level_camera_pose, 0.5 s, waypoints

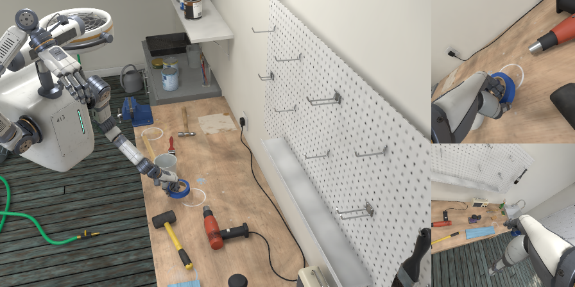R -422 621 1092, 0 100 0, 85 0 -53, 96, tips 15 -12 123, 21 106 124, 4 106 125, -13 107 122, -28 104 102. L -244 1419 1509, 0 100 1, -90 0 -44, 11, tips 18 -31 124, 21 -61 125, 5 -53 125, -12 -53 122, -27 -57 110. Camera 1481, -2 60 80, 100 3 0
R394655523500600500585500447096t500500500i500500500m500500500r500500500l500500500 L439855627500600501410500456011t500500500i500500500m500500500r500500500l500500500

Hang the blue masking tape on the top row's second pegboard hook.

L447813621528596510413529461000t496462482i499521491m500510494r501505498l499503499
